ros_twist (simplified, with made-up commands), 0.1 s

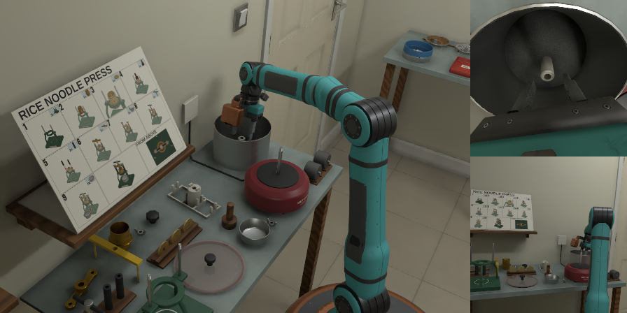R 638 -296 94, 2 24 -97, -100 9 0, 54. Camera -34 1256 1189, 33 -75 -58, -89 -44 6

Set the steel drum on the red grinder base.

twist: {linear: {x: 0.003, y: -0.002, z: -0.096}, angular: {x: 0.00, y: 0.00, z: 0.00}}
gripper: {position: 0.054}
